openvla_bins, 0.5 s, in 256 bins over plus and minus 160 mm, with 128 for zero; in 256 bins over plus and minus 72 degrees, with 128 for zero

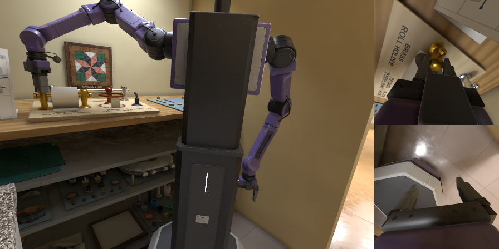R 322 410 1091, -7 96 27, 99 9 -7, 94. L -631 -151 844, -7 96 27, -86 -19 47, 37. Base. Camera 1082, 7 -96 -27

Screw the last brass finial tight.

128 128 128 128 128 128 255 128 128 128 122 211 151 2 128 128 128
